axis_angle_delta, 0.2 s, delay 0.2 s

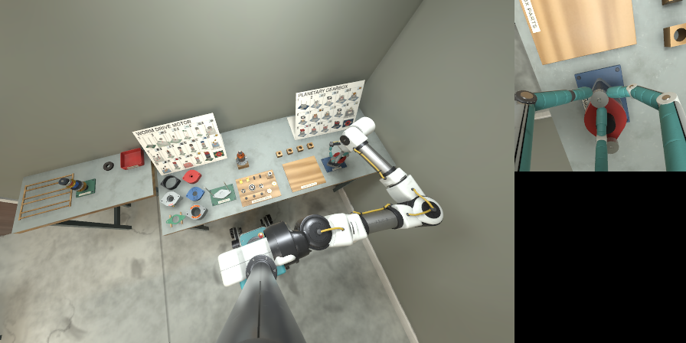R 348 -590 101, 0 0 -100, 71 -71 0, 24, tips 0 -19 198, 15 8 199, -15 11 199. Base. Camera 85 -31 1009, 34 -11 -93, -33 -94 -1

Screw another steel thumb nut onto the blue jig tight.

position: 0.0 0.0 1.8; rotation: 0.67 -0.69 0.29 0.1; gripper: 2.4; thumb: 0.0 0.1 0.0; index: 0.1 0.1 0.0; middle: -0.2 -0.1 0.0
base: 0.0 0.0 0.0
